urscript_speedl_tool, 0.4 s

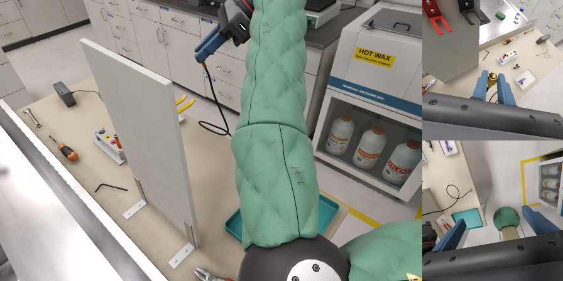R 165 135 780, 0 100 0, 68 0 73, 110. L -36 265 557, -75 66 -3, -5 0 100, 19. Camera 1518, -4 69 73, 100 6 0

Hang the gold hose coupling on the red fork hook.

speedl(in_tool([0.001, -0.001, 0.001, 0.00, 0.00, 0.00]), a=5) # right
rq_move(0) # right
speedl(in_tool([0.082, -0.108, 0.003, 0.37, 0.43, -0.25]), a=5) # left
rq_move(255) # left
